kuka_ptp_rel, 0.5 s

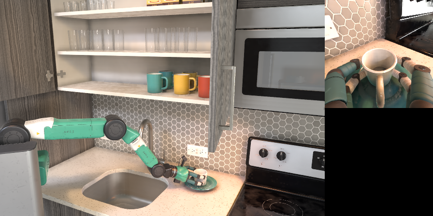R joints 87 86 60 1 -37 90, 100 -823 44, 4 -94 -34, -100 -4 0, 61, tips 18 -38 146, 18 39 146, -18 36 146, -18 -35 146. Torso joints 995. Camera -1166 -230 733, 93 -29 -23, -30 -95 -1

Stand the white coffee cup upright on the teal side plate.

PTP_REL {A1 -0.04, A2 -0.51, A3 0.95, A4 0.06, A5 -0.46, A6 -0.04}
GRIP(73.0)
SET_thumb({thumb_x 0.0, thumb_y -15.8, thumb_z 1.2})
SET_index({index_x 0.0, index_y 20.8, index_z 2.4})
SET_middle({middle_x 0.0, middle_y 20.9, middle_z 2.5})
SET_ring({ring_x 0.0, ring_y -21.6, ring_z 2.3})
